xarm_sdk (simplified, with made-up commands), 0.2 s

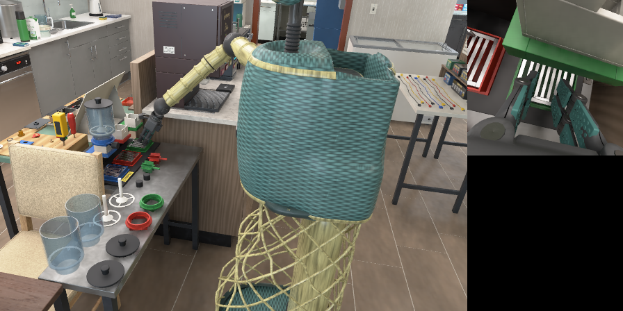R 744 -642 61, 48 -5 -88, -10 -100 0, 33. Base. Camera 126 1157 952, 6 -88 -46, -99 -10 4
arm.set_servo_cartesian([744.2, -642.4, 60.6, 179.9, -28.6, -5.7])
arm.set_gripper_position(253)
base.move(0.0, 0.0, 0.0)

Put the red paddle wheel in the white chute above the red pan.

arm.set_servo_cartesian([719.4, -638.4, 81.7, 179.7, -27.5, -5.1])
arm.set_gripper_position(283)
base.move(0.1, 0.0, 0.0)
